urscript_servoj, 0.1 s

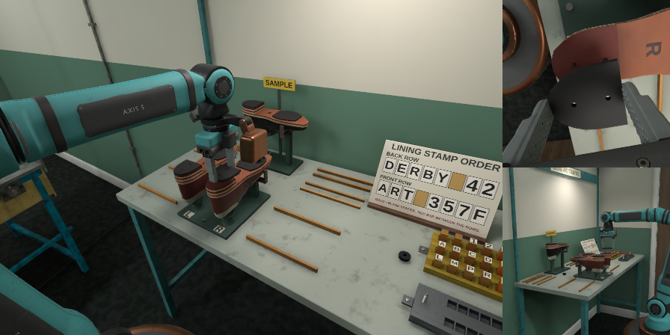R joints 24 -17 110 0 88 76, 438 -171 215, -2 0 -100, 98 -18 -2, 68. Camera -123 -499 611, 78 34 -52, 36 -93 -7
servoj([0.4219, -0.3019, 1.9211, -0.0062, 1.5374, 1.3318])
rq_move(98)

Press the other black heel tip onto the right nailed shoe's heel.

servoj([0.3665, -0.3059, 1.9521, 0.0072, 1.5084, 1.4590])
rq_move(120)
